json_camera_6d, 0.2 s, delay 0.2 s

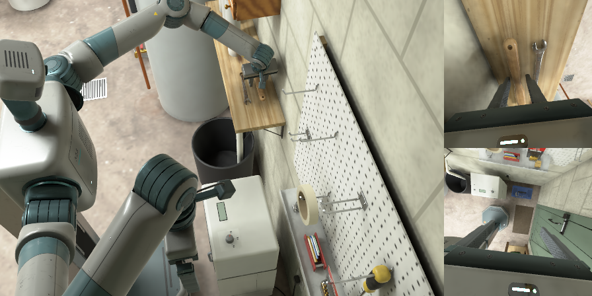R -65 197 810, 5 56 83, 17 81 -56, 128. L 144 -269 1727, 2 19 98, -98 20 -2, 43. Camera 1308, -5 -56 -83
{"right": {"position": [-0.065, 0.197, 0.810], "rotation": [0.984, -0.167, 0.053, 0.168, 0.811, -0.560], "gripper": 0.128}, "left": {"position": [0.144, -0.269, 1.727], "rotation": [0.200, 0.961, -0.193, -0.980, 0.200, -0.016], "gripper": 0.043}}

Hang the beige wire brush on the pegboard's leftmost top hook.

{"right": {"position": [-0.065, 0.197, 0.810], "rotation": [0.984, -0.168, 0.053, 0.169, 0.811, -0.560], "gripper": 0.128}, "left": {"position": [0.144, -0.269, 1.729], "rotation": [0.199, 0.961, -0.193, -0.980, 0.200, -0.014], "gripper": 0.003}}
